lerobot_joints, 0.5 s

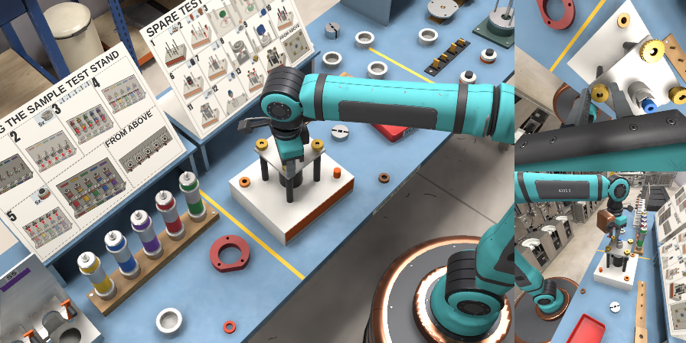R joints -15 -11 106 0 85 153, 525 122 206, 0 0 -100, 67 -74 0, 33. Camera 134 782 1216, 35 -49 -80, -86 -50 -7
{"j1.pos": -14.8, "j2.pos": -11.4, "j3.pos": 106.2, "j4.pos": -0.1, "j5.pos": 85.0, "j6.pos": 152.9, "grip.pos": 30}

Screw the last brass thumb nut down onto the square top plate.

{"j1.pos": -14.9, "j2.pos": -11.3, "j3.pos": 106.1, "j4.pos": -0.1, "j5.pos": 85.1, "j6.pos": 106.0, "grip.pos": 30}
